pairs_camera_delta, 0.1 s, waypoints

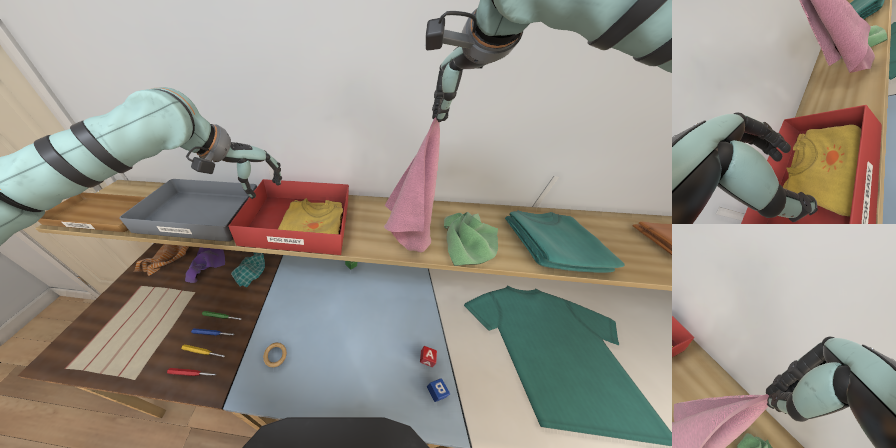R 185 -196 398, 2 66 75, 11 -75 65, 0, tips 12 36 104, 18 42 105, 4 35 103. L -157 -82 494, 10 69 72, -72 55 -43, 49, tips 12 -8 105, 18 -70 105, 3 -70 105. Base. Head 0 40. Camera 793, 0 -76 -65

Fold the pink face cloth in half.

R: position x=-1 y=+0 z=+1 thumb thumb_x=+5 thumb_y=+24 thumb_z=-14 index index_x=-3 index_y=-20 index_z=-11 middle middle_x=+0 middle_y=-5 middle_z=-3 | L: position x=-1 y=+1 z=+0 rotation rx=-0.1 ry=-0.7 rz=-0.4 grip=+1 thumb thumb_x=+0 thumb_y=+0 thumb_z=+0 index index_x=+0 index_y=+0 index_z=+0 middle middle_x=+0 middle_y=+0 middle_z=+0 | base forward=+0 left=+0 turn_left=+0.0 | head pan=+1.0 tilt=-0.9
